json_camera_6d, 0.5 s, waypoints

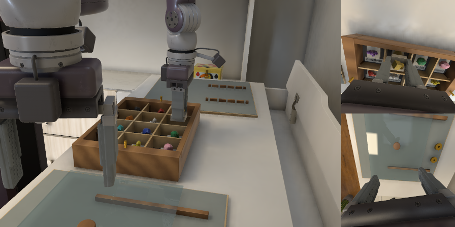R -120 64 346, -2 93 37, 100 0 6, 94. L 22 -6 786, -2 93 37, -22 36 -91, 35. Base. Camera 361, 2 -93 -37
{"right": {"position": [-0.120, 0.064, 0.346], "rotation": [-0.057, -0.367, 0.928, 0.998, -0.004, 0.059], "gripper": 0.094}, "left": {"position": [0.022, -0.006, 0.786], "rotation": [0.975, 0.104, -0.196, -0.220, 0.357, -0.908], "gripper": 0.035}, "base": [0.000, 0.000, 0.000]}

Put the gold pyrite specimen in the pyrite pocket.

{"right": {"position": [-0.120, 0.064, 0.347], "rotation": [-0.057, -0.366, 0.929, 0.998, -0.003, 0.060], "gripper": 0.094}, "left": {"position": [0.023, 0.023, 0.798], "rotation": [0.975, 0.103, -0.196, -0.220, 0.357, -0.908], "gripper": 0.000}, "base": [0.000, 0.000, 0.000]}
